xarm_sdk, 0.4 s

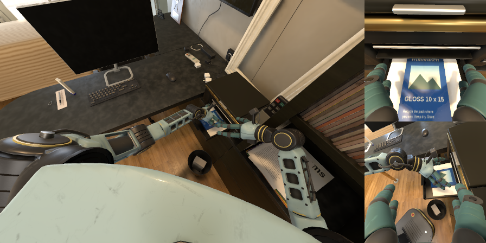R 440 -107 190, 39 64 -67, 67 -69 -27, 112, tips 19 -66 131, 19 66 131, -19 66 131, -19 -66 131. L 589 -37 25, 52 -52 -67, -71 -71 0, 112, tips 19 77 124, 19 -78 124, -19 -77 124, -19 77 125. Camera 117 20 695, 47 16 -87, 31 -95 0
right.set_servo_cartesian([439.5, -107.1, 190.0, -157.7, -43.9, 28.1])
right.set_gripper_position(850)
right.move_thumb(18.6, -65.8, 131.2)
right.move_index(18.6, 65.7, 131.2)
right.move_middle(-18.6, 65.7, 131.2)
right.move_ring(-18.6, -65.7, 131.2)
left.set_servo_cartesian([588.6, -37.4, 24.6, 179.9, -47.8, -44.9])
left.set_gripper_position(850)
left.move_thumb(18.6, 77.3, 124.1)
left.move_index(18.6, -77.7, 124.4)
left.move_middle(-18.6, -77.1, 124.5)
left.move_ring(-18.6, 76.7, 124.6)

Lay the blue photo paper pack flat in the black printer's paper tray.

right.set_servo_cartesian([439.4, -107.0, 190.1, -157.9, -43.9, 28.1])
left.set_servo_cartesian([560.7, -10.1, 107.7, 180.4, -45.6, -45.2])
left.move_thumb(18.6, 77.8, 123.7)
left.move_index(18.6, -77.8, 123.8)
left.move_middle(-18.6, -77.6, 124.6)
left.move_ring(-18.6, 77.2, 124.4)
